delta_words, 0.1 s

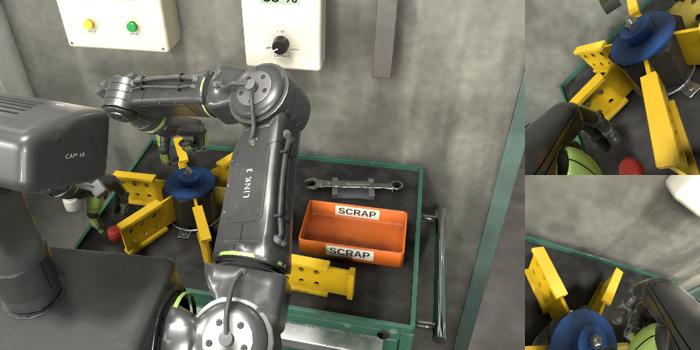R -193 653 899, 0 100 1, 69 -1 73, 14, tips 17 26 106, 17 68 108, 6 44 74, -10 40 66, -21 39 59. L -350 746 836, 0 100 1, -41 1 -91, 42, tips 15 -18 124, 24 -76 125, 6 -75 125, -10 -40 66, -22 -39 59. Base. Camera 1762, -4 62 79, 100 6 0

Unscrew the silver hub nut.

R right 1 down 6 open 1t500500500i500500500m500500500r500500500l500500500 L right 0 close 1t500500500i500500500m500500500r500500500l500500500 B500500500
